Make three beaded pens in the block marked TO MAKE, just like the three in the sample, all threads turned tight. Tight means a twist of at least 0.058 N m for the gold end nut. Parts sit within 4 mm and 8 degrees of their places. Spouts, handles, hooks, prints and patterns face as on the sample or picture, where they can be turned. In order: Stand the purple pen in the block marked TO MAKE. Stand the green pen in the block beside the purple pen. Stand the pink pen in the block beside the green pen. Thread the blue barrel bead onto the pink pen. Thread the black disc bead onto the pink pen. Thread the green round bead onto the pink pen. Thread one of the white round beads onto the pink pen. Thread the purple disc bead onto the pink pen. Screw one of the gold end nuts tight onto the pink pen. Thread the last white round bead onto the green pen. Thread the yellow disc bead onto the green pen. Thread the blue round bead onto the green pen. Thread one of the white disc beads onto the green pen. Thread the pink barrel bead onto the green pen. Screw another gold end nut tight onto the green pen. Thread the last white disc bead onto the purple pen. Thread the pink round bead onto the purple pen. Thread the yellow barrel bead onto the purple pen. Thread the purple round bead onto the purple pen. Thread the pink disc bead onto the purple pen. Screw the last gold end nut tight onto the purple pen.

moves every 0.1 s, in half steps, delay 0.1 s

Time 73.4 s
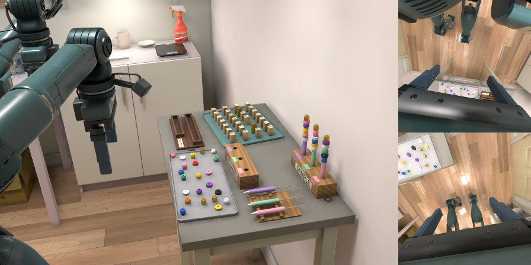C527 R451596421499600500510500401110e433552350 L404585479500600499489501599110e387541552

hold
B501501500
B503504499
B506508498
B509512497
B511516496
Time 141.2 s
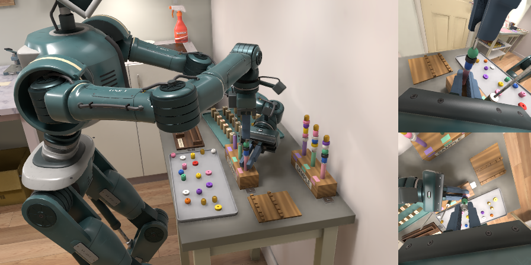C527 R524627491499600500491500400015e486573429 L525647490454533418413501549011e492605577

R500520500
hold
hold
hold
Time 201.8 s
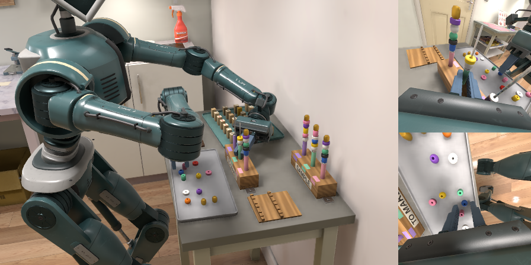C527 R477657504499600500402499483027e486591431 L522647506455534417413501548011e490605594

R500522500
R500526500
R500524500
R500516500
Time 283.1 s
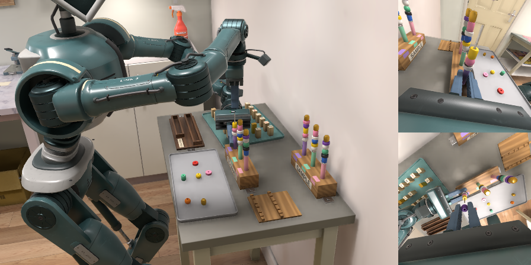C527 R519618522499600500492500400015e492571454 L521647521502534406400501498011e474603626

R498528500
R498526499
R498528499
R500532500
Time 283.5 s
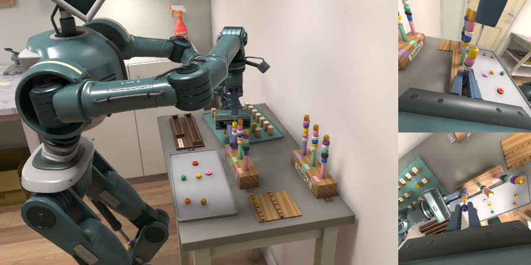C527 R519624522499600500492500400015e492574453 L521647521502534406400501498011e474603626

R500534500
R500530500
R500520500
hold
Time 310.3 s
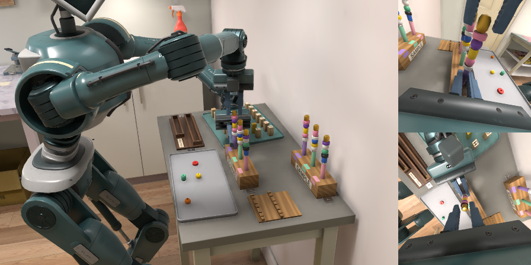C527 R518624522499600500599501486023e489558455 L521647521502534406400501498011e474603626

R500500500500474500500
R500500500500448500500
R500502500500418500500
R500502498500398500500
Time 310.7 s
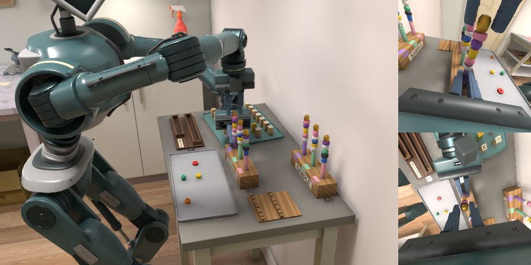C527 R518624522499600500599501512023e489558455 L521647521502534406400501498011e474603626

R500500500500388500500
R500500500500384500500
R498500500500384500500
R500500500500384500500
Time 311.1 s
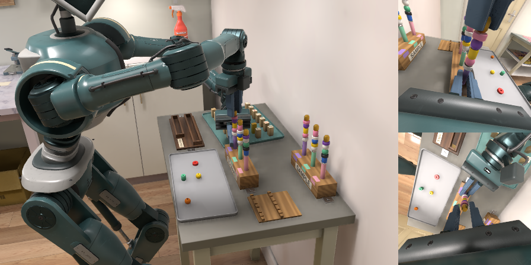C527 R519624522499600500559501581023e490562454 L521647521502534406400501498011e474603626

R500500500500386500500
R500500500500386500500
R498500500500386500500
R500500500500386500500
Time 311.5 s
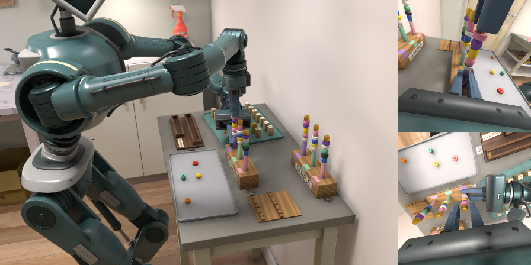C527 R518624522499600500480500598023e491565453 L521647521502534406400501498011e474603626

R500500500500384500500
R500500500500384500500
R498500500500386500500
R500500500502386500500
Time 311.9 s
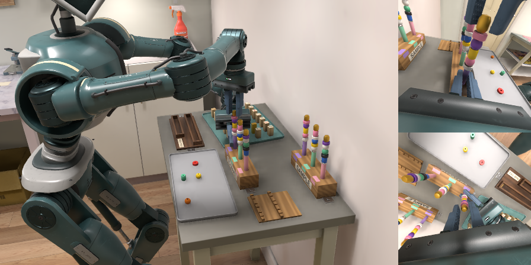C527 R518624522499600500414499551023e491568453 L521647521502534406400501498011e474603626

R500500500500386500500
R500500500500386500500e500502500
R500500500500386500500
R500500500500386500500
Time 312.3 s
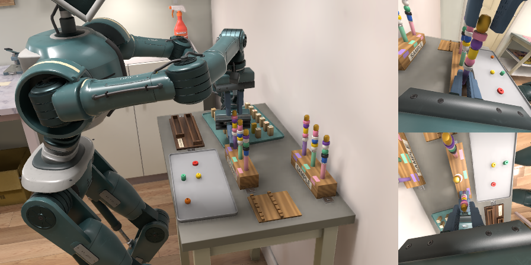C527 R518624522499600500404499470023e491570453 L521647521502534406400501498011e474603626

R500500500500386500500
R500500500500386500500
R500500500500384500500
R500500500500384500500
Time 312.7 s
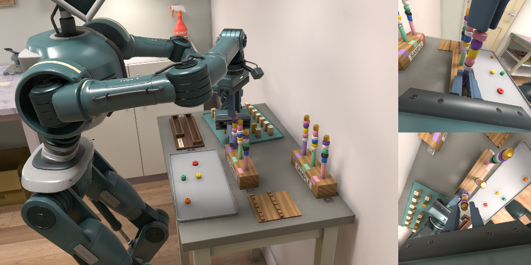C527 R518624522499600500458500409023e492571453 L521647521502534406400501498011e474603626

R500500500500386500500
R500500500500386500500
R500500500500386500500
R500500500500390500500
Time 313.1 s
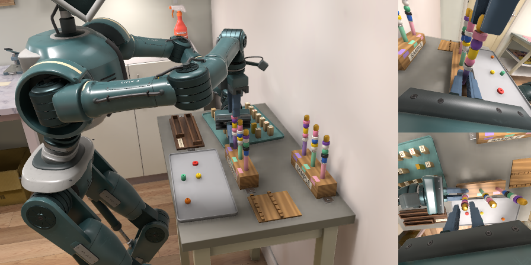C527 R518624522499600500539501408023e492573453 L521647521502534406400501498011e474603626

R500500500500406500500
R500500500500428500500
R500500500500460500500
hold
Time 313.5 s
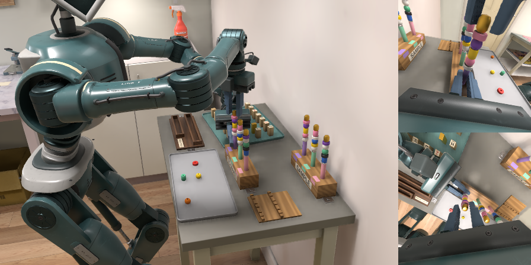C527 R518624522499600500585501447023e492574453 L521647521502534406400501498011e474603626

hold
R498500500500500500484
hold
R500500500
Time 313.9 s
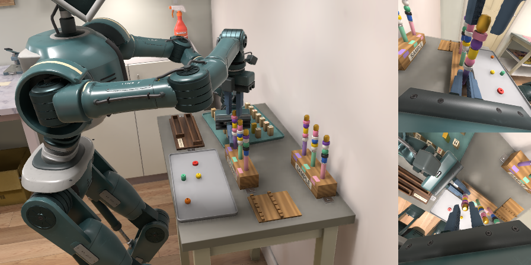C527 R518624522499600500586501449017e492575453 L521647521502534406400501498011e474603626

hold
R500500500500504500500
R500500500500526500500
R500500500500552500500
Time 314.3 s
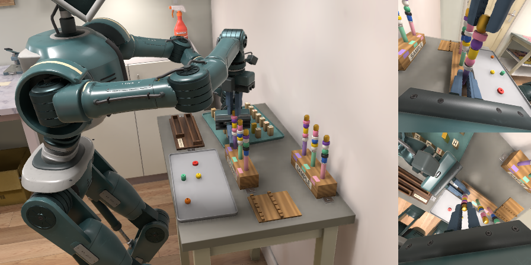C527 R519624522499600500585501447013e492574453 L521647521502533406400501498011e474603626

R498500500500580500500
R500500500500602500500
R500500500500612500500e498486500
R500500500498614500500
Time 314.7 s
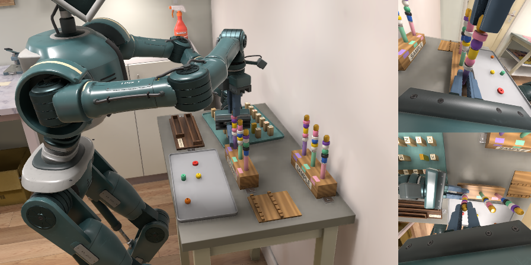C527 R519624522499600500538501407013e492574453 L521647521502533406400501498011e473603626

R500500500498616500500
R500500500500616500500
R500500500500614500500
R500500498500614500500
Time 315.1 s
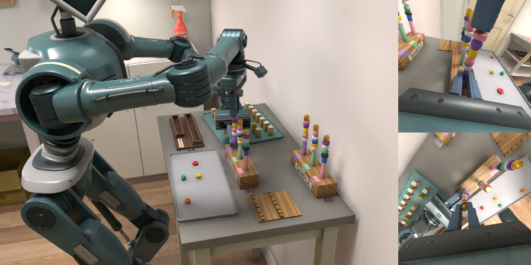C527 R519624522499600500457500410013e492572453 L521647521502533406400501498011e474603626

R500500500500616500500
R498500500498614500500
R498500500498614500500
R498500500500614500500
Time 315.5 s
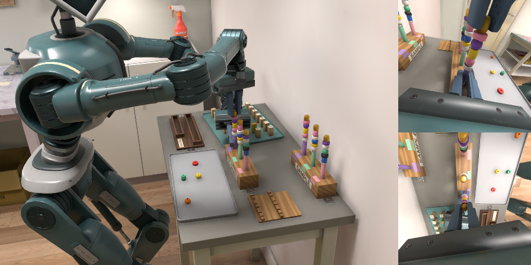C527 R519624522499600500404499471013e491570453 L521647521502533406400501498011e474603626

R500500498500616500500
R500500498500614500500
R500500500500614500500
R500500500500614500500
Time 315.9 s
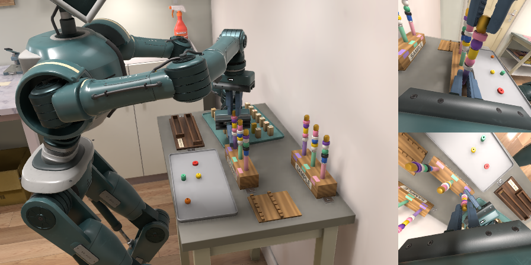C527 R519625522499600500414499551013e491569453 L521647521502534406400501498011e474603626

R500500500500616500500e499484504
R500500500500616500500
R498500500500614500500
R498500500500614500500
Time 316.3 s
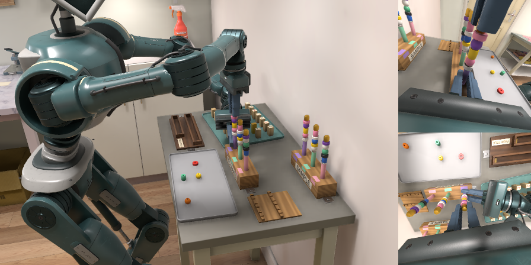C527 R519625522499600500481499598013e491566453 L521647521502534406400501498011e474603626

R500500500498616500500
R500500500500614500500
R500500500500616500500e495480503
R500500498500616500500
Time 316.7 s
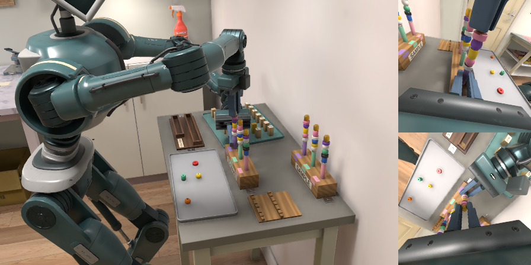C527 R518625522499600500560500580013e490564454 L521647521501533406400501499011e474603626

R500500500500614500500
R500500500500612500500
R500500500500596500500
R500500498500572500500
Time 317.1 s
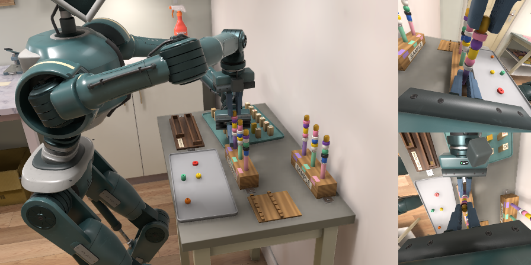C527 R518625522499600500599501512013e489560454 L521647521502534406400501499011e474603626

R500500498500540500500
hold
R500500500500504502500
hold
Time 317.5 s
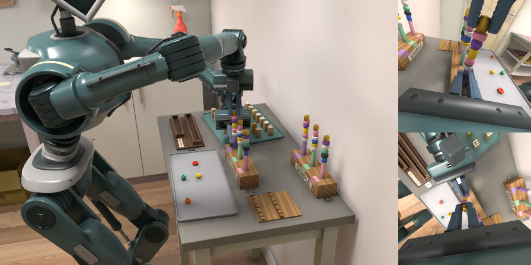C527 R518625522499600500599501488013e489558455 L521647521502534406400501499011e474603626

R500500500500500500500
R500500500500500500510
hold
hold
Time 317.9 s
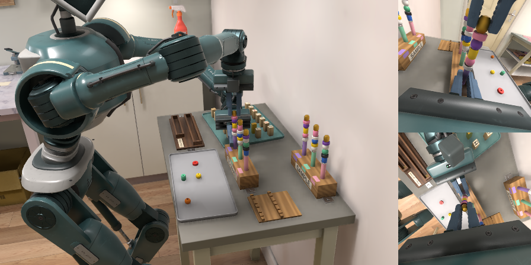C527 R518625522499600500599501487018e489558455 L521647521502534406400501498011e474603626

hold
R500500500500496500500
R500500500500480500500
R500500500500458500500
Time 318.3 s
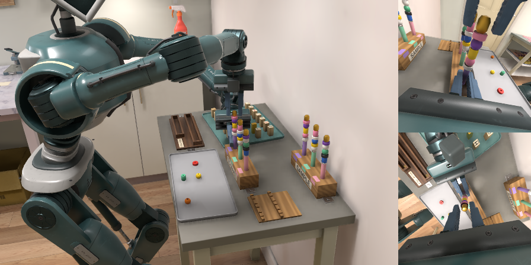C527 R518625522499600500599501490023e489558455 L521647521502534406400501498011e474603626

R500500500500436500500
R498500500500418500500
R500500500500410500500
R500500500500410500500
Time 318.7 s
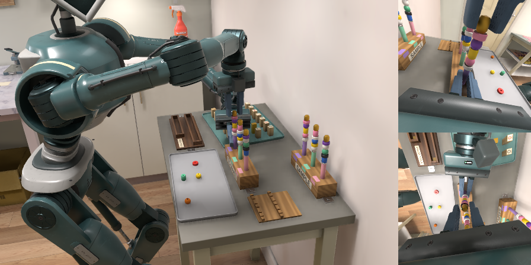C527 R518625522499600500592501539023e490560454 L521647521502534406400501498011e474603626

R500500500500410500500
R500500500500412500500
R498500500500426500500
R500500500500444500500
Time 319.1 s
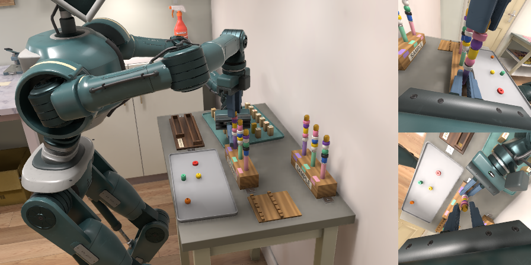C527 R518625522499600500551501586023e490563454 L521647521502534406400501498011e474603626

R500500500500468500500
hold
hold
R500500500500500500484
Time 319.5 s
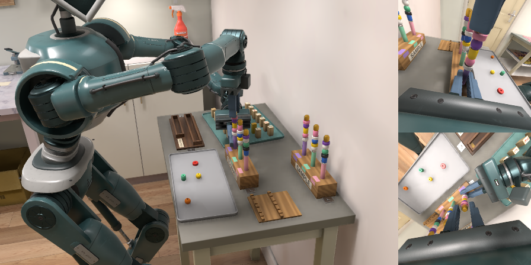C527 R518625522499600500533501594023e490564454 L521647521502534406400501498011e474603626

hold
hold
hold
R500500500500504500500
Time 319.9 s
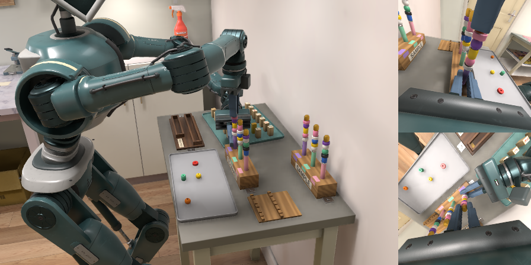C527 R518625522499600500533501594013e490564454 L521647521502534406400501498011e474603626

R500500500500520500500
R500500500500540500500
R500500500500562500500
R500500500500576498500
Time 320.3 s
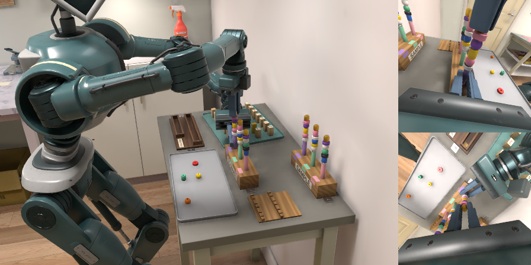C527 R518625522499600500551501586013e490564454 L521647521502534406400501499011e474603626

R500500500500570498500
R498500500500554500500
R500500500500530502500e499492504
hold
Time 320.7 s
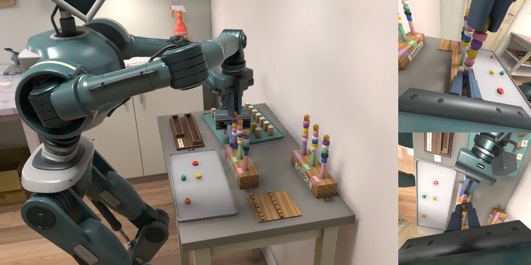C527 R518625522499600500583501556013e490562454 L521647521501534406400501499011e474603626

hold
hold
R500500500500500500513 L498500500500500500511
hold
hold
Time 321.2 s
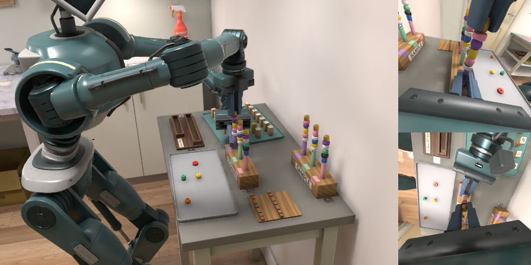C527 R518625522499600500584501554015e490561454 L521647521501534406400501499012e474603626

hold
R500496500 L501498506
R500486500 L502494516
R498470500500500498529 L500486535500500500518
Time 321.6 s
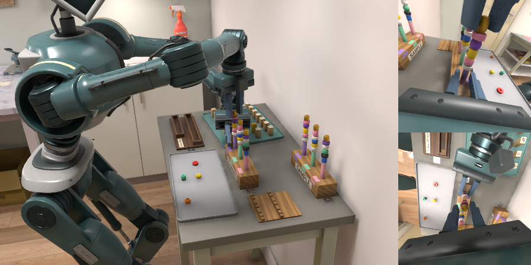C527 R518625522498600500584501554026e490561454 L520647521501534406400501499022e473603626

R497452503 L499476556
R494440510 L500466568
R490438517 L499460570
R490448517 L500462558
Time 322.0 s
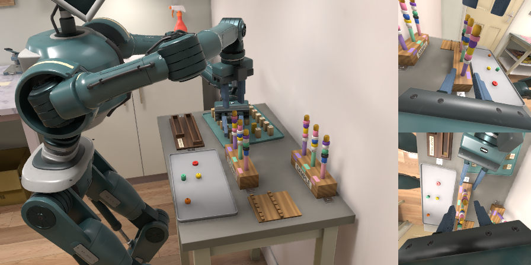C527 R518615523499600500584500554047e489557455 L520642532502534406400501499040e468599632

R493466512 L499472539
R495482505 L500484518
L500494506
R500498500
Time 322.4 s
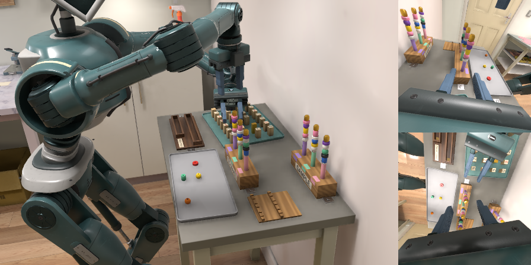C527 R516607525499600500584501554055e487553457 L520636541502534406400501499040e463596637

hold
hold
hold
hold
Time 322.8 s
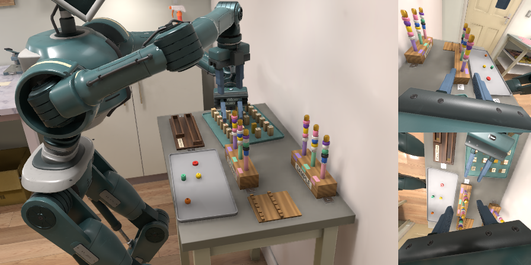C527 R516607525499600500584501554055e487553457 L520636541501534406400501499040e463595637

hold
hold
hold
hold
